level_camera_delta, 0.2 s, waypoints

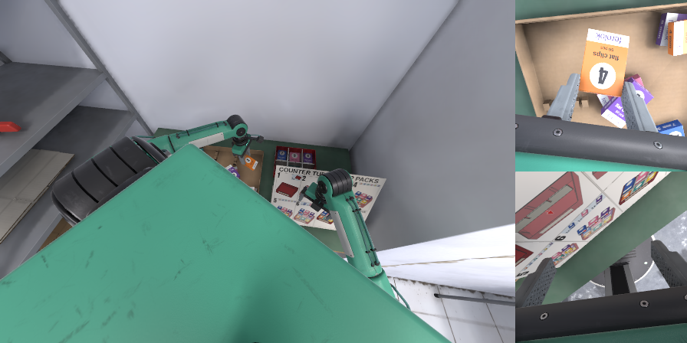R 221 648 228, 0 100 0, 77 0 -64, 110. L -60 704 509, 11 99 -4, -38 1 -92, 48. Base. Camera 1658, 0 85 52, 100 0 0

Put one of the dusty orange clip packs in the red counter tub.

R500500500500500500500 L620490510517599515490 B500500499
